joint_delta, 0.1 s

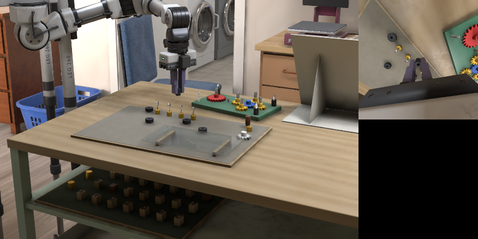R joints -84 105 92 92 75 87 -15, 673 332 88, 0 0 -100, -14 99 -1, 15. Torso joints 607. Base. Camera 2261 -522 604, -83 45 -32, 48 88 -1

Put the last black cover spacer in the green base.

R460492505451507509588485 B500500500
